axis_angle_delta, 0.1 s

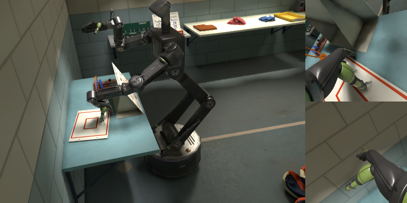R 539 -158 1254, 74 62 -26, 67 -73 17, 96, tips 15 -12 123, 21 106 124, 4 106 125, -13 107 122, -28 104 102. L 535 186 738, 6 7 -100, 68 73 9, 96, tips 15 13 123, 24 -106 124, 6 -106 125, -10 -40 66, -21 -39 59. Base. Camera 586 1723 1724, -21 -84 -51, -96 28 -6

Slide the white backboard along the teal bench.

right position: 0.0 0.0 0.0
left position: -0.1 0.1 -0.7; rotation: -0.04 0.18 -0.98 0.2; thumb: 0.0 0.0 0.1; index: 0.0 0.0 0.0; middle: 0.0 0.0 0.0; ring: 0.0 0.0 0.0; little: -0.1 0.0 0.0
base: 0.0 0.0 0.0
